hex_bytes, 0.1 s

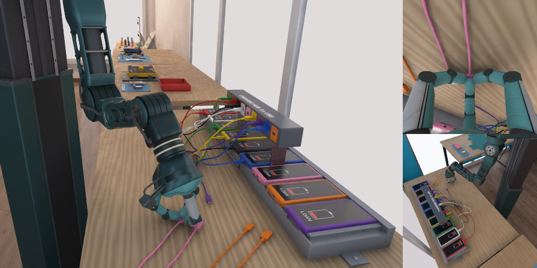R -18 406 547, 15 98 13, -50 -4 87, 6, tips 0 -15 137, 14 8 137, 2 -1 130. Base. Camera 412, 2 36 93, 100 -4 0

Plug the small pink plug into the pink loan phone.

7F98037EB800800800FFF8007ED80E8198138147E7813813800800800
